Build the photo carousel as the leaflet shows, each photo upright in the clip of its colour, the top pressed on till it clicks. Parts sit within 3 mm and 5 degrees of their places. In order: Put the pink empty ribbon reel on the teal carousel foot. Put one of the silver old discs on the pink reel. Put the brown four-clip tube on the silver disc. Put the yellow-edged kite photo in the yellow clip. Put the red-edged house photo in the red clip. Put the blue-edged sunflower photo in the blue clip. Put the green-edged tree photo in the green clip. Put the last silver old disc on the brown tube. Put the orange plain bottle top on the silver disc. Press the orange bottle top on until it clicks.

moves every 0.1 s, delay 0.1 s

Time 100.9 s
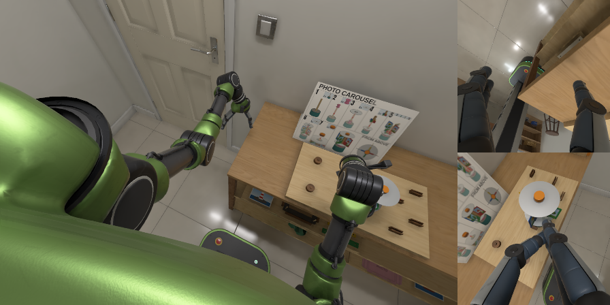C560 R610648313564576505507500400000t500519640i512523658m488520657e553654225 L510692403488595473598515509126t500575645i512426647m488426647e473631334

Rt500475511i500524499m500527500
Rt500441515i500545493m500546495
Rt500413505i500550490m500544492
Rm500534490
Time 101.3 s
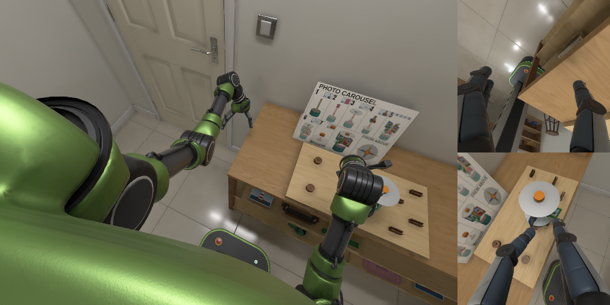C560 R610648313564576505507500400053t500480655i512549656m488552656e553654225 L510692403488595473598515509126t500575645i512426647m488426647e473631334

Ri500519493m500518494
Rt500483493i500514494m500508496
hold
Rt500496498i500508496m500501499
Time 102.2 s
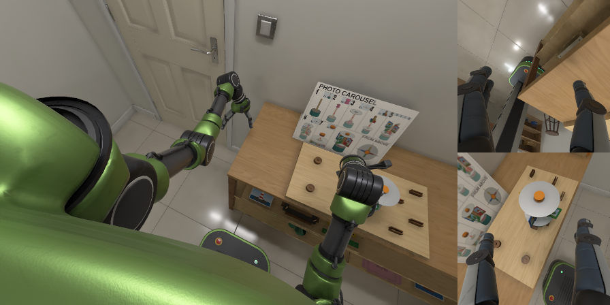C560 R610648313564576505507500400126t500424646i512578647m488575647e553654225 L510692403488595473598515509126t500575645i512426647m488426647e473631334

Rt500501500i500500499
Ri500500499m500500499
Ri500500499
Ri500503498
Ri500504497
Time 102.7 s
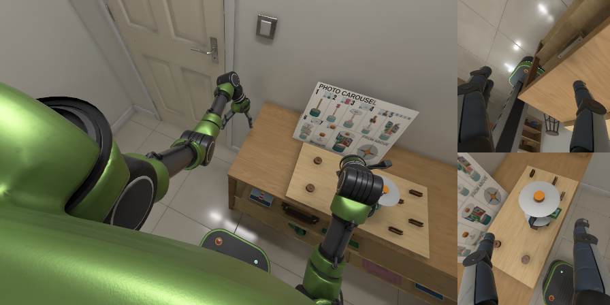C560 R610648313564576505507500400126t500425646i512574648m488574647e553654225 L510692403488595473598515509126t500575645i512426647m488426647e473631334

Ri500505497
hold
hold
hold
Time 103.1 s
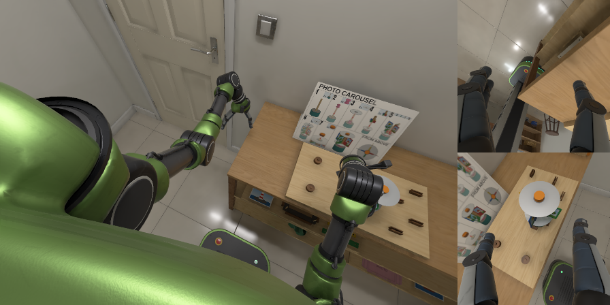C560 R610648313564576505507500400126t500425646i512573649m488574646e553654225 L510692403488595473598515509126t500575645i512426647m488426647e473631334

done
